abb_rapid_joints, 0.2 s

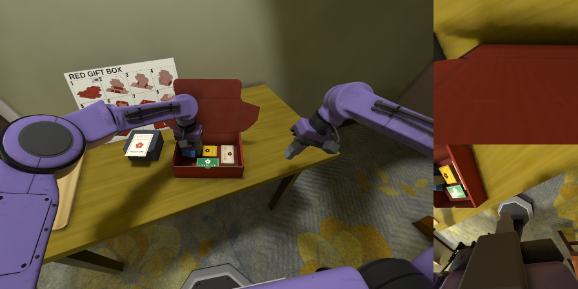R joints 155 80 33 119 -35 -95 71, 422 -293 146, 5 34 -94, -16 -93 -34, 0. L joints 111 2 49 64 -28 -79 49, 583 18 38, 0 -1 -100, -34 -94 1, 56. Torso joints 635. Base. Camera 127 -13 569, 66 -11 -75, -16 -99 0
T_ROB_R: MoveAbsJ [155.2,80.1,33.3,119.3,-34.7,-94.7,71.3], vmax, fine, tool0;
T_ROB_R: g_MoveTo 0.0;
T_ROB_L: MoveAbsJ [111.1,1.7,49.3,64.1,-27.9,-79.3,49.0], vmax, fine, tool0;
T_ROB_L: g_MoveTo 55.6;
Set_torso [635.3];
Set_base [0.0,0.0,0.0];

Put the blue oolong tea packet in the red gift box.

T_ROB_R: MoveAbsJ [155.1,79.9,33.3,119.1,-34.7,-94.5,71.2], vmax, fine, tool0;
T_ROB_R: g_MoveTo 0.3;
T_ROB_L: MoveAbsJ [109.7,1.4,49.0,63.4,-28.7,-78.2,47.4], vmax, fine, tool0;
T_ROB_L: g_MoveTo 53.0;
